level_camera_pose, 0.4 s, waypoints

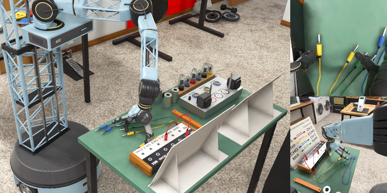R 13 1151 1379, -18 98 -1, -74 -13 66, 112, tips 0 -77 176, 30 125 157, 0 59 178, -30 125 157. Base. Camera 1184, 3 55 83, 100 -5 0
R503788595482598499426487566112t500500500i500500500m500500500r500500500 B500500500

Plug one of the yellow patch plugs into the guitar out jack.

R503788595481598500426486566067t500526501i500494505m500467496r500495504
